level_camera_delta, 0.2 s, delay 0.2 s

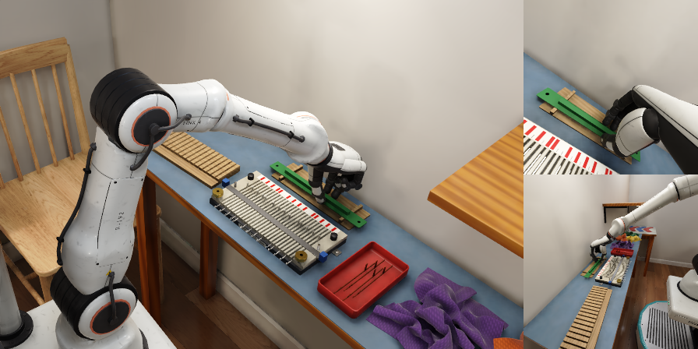R 233 901 1072, 6 100 6, 71 -8 70, 16, tips 21 48 176, 34 85 178, 9 85 178, -14 57 94, -30 55 85. Base. Camera 936, 5 62 78, 100 -8 0

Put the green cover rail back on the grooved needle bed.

R500501500500500500484t500505500i500496500m500495500r500500499l501500500 B500500500
